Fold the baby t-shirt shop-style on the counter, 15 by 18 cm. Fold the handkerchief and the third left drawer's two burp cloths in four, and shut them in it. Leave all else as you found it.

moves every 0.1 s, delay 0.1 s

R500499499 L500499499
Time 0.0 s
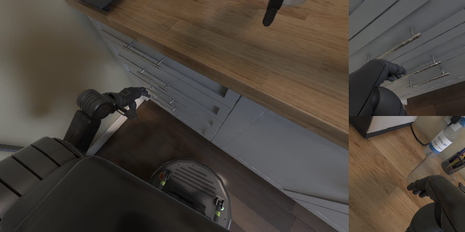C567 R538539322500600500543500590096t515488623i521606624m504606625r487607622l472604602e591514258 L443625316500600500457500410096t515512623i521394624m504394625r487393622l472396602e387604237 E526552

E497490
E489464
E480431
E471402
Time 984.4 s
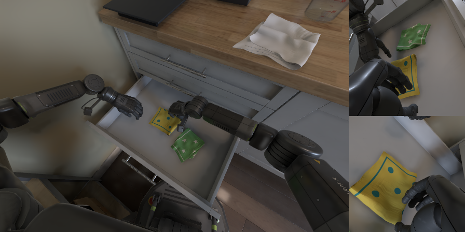C562 R491660331506600507417501555035t515522624i521572625m504572625r487573622l473574610e570596269 L436640326500600500403500523027t515474624i521433625m504432625r488432622l473430609e373561277 E514546

R500512499
R500508499
R500504500
hold
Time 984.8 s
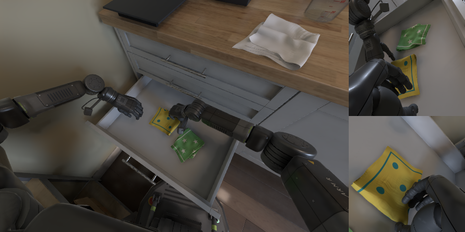C562 R491665332505600507417501555035t515522624i521572625m504572625r487573622l473574610e568597269 L436640326500600500403500523027t515474624i521433625m504432625r488432622l473430609e373561277 E514546

hold
hold
R502498498t500504500i500495500m500495500r500494500l500496500
Rl500491500
R503499497i500495500m500495500r500494500l500496500
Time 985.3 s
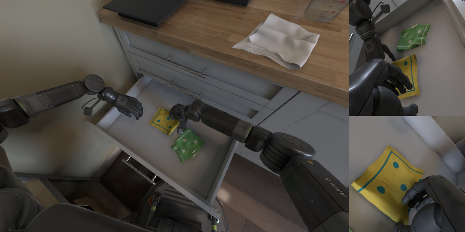C562 R491665331505600507417501555030t515524624i521569625m504569625r487570622l473572610e568597268 L436640326500600500403500523027t515474624i521433625m504432625r488432622l473430609e373561277 E514546

R504499497t500503500i500495500m500495500r500495500l500495500
R505499497t500503500
R505499497t500503500
R505499496t500503500
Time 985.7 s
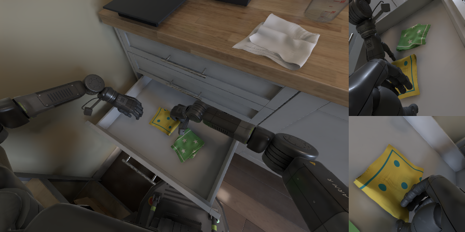C562 R492665331505600507417501555021t515528624i521563625m504564625r487564622l473566610e570598268 L436640326500600500403500523027t515474624i521433625m504432625r488432622l473430609e373561277 E514546

R505498496t500503499i500497499m500499499r500496500l500495500
R505498496t501511497i499493498m500496499r500494500l500494500
R505499496t500500501i499500500m500500501r501500500l500500499
R504499496t500505499i500498500m500499500r500498500l500498500
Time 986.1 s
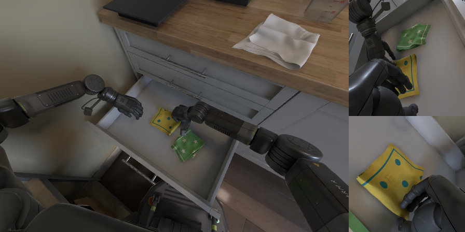C562 R494665329505600507417501555010t516535622i521559624m504561624r487559622l473561610e572598267 L436640326500600500403500523027t515474624i521433625m504432625r488432622l473430609e373561277 E514546

R504499497t499496501i501504501m500502500r500504500l500504500
R504499498t500498501m500501500
R503499498
Rt500498501
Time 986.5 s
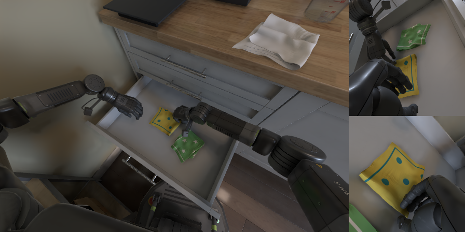C562 R496665329505600507417501555016t515532624i521562625m504563625r487563622l473564609e574598266 L436640326500600500403500523027t515474624i521433625m504432625r488432622l473430609e373561277 E514546

hold
hold
R500495499 Lt500495500i500505500m500505500r500505500l500505500
R501490499 Lt500491500
R502484498 Lt500496500i500505500m500505500r500505500l500505500
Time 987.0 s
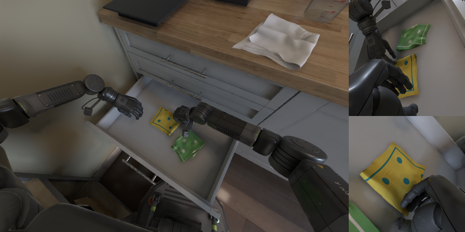C562 R496664328505600507417501555017t515531625i521563625m504563625r487563622l473565609e574598266 L436640326500600500403500523022t515472624i521435625m504435625r488435622l473432609e373561277 E514546

R503480497 Lt500497500i500505500m500505500r500505500l500505500
R504477496 L504499500500497499500t500501500i500501500m500501500l500505500
R507476495 L507500502500495498500t501494498i500503499m500501499l500503500
R508476493501501500500 L512502503500492497500t500499500i500502500m500502500
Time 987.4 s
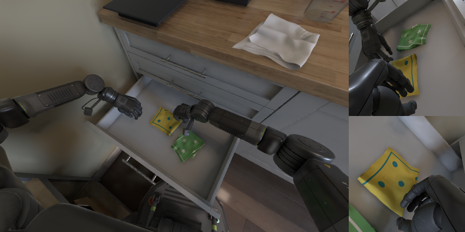C562 R497656327505600507417500555017t515531625i521563625m504563625r487563622l473565609e578595266 L437640327501600500402501521014t515468624i521440625m504439625r488440622l473439609e373561277 E514546

R510477492501502500500 L515503504500489495500t500498500m500501500
R510479492501502500500e515492499 L518505504501486494500t501492498i500504499m500503499e501502501
R510482492 L520506505501485494500t500500501i500501500m500501500
R509487492500501500500 L521507506501485494500t500499500i500502500
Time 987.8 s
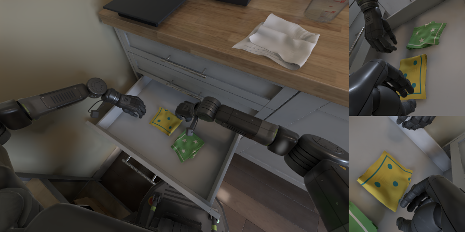C562 R500648324506599509418500557017t515531625i521563625m504563625r487563622l473565609e585592265 L443642328508600501400508505004t516462623i521443625m504441625r488441622l473439609e374562278 E514546

R507490494 L521507506501485493500t500493498i500505499m500502500
R504495496 L521507506501485493500t500501500i500499500m500500501
L521508505501485493500
L521509505501485493500t499506502i500496501m500499500
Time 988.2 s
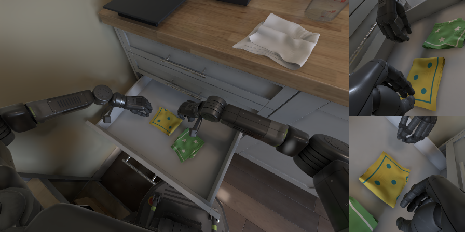C562 R503645323506599508418500558017t515531625i521563625m504563625r487563622l473565609e587591264 L452646331516599504403517485002t515460623i521445625m504442625r488441622l473439609e375566278 E514546

L521510506501484493500
L521510506501484494500
L521510505502485494500
L522511505503485494500
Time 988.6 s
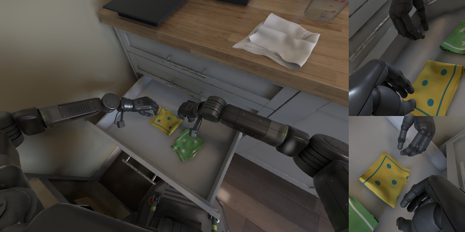C562 R503645322506599508418500558017t515531625i521563625m504563625r487563622l473565609e587591264 L460650334524597509410525464009t515465624i521442625m504442625r488441622l473439609e377570280 E514546

L522513505504485495500
L522513506504485495500
L521513506505485495500e518509516
L519514505504485495500e517516510
